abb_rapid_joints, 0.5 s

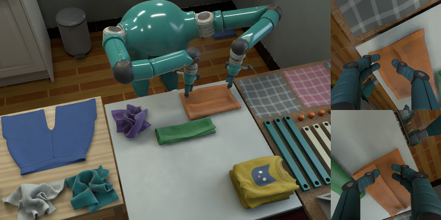R joints 135 36 -78 109 105 -87 -50, 382 57 850, 0 0 -100, -88 47 0, 25, tips 0 -22 145, 12 20 146, -12 21 146. L joints 127 101 -82 135 -72 86 32, 382 276 850, 0 0 -100, 88 -48 0, 25, tips 0 22 145, 12 -20 146, -12 -20 147. Torso joints 303. Base. Camera 1299 -354 1993, -58 19 -79, 28 96 2
T_ROB_R: MoveAbsJ [135.1,36.2,-78.2,108.6,104.9,-86.6,-50.2], vmax, fine, tool0;
T_ROB_R: g_MoveTo 25.4;
T_ROB_R: Set_thumb [0.0,-21.9,145.3];
T_ROB_R: Set_index [11.5,20.4,146.4];
T_ROB_R: Set_middle [-11.5,20.8,146.4];
T_ROB_L: MoveAbsJ [127.2,101.1,-82.0,134.6,-72.4,86.4,32.5], vmax, fine, tool0;
T_ROB_L: g_MoveTo 24.8;
T_ROB_L: Set_thumb [0.0,21.5,145.4];
T_ROB_L: Set_index [11.5,-20.5,146.4];
T_ROB_L: Set_middle [-11.5,-20.3,146.7];
Set_torso [303.3];
Set_base [0.0,0.0,0.0];

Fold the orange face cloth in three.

T_ROB_R: MoveAbsJ [133.1,35.6,-78.5,112.1,102.5,-85.6,-65.8], vmax, fine, tool0;
T_ROB_R: g_MoveTo 24.8;
T_ROB_R: Set_thumb [0.0,-21.7,145.0];
T_ROB_R: Set_index [11.5,20.6,146.2];
T_ROB_R: Set_middle [-11.5,19.9,147.2];
T_ROB_L: MoveAbsJ [124.9,102.9,-82.9,138.5,-74.9,83.6,53.1], vmax, fine, tool0;
T_ROB_L: g_MoveTo 24.9;
T_ROB_L: Set_thumb [0.0,21.2,145.5];
T_ROB_L: Set_index [11.5,-20.8,145.9];
T_ROB_L: Set_middle [-11.5,-19.8,146.7];
Set_torso [304.2];
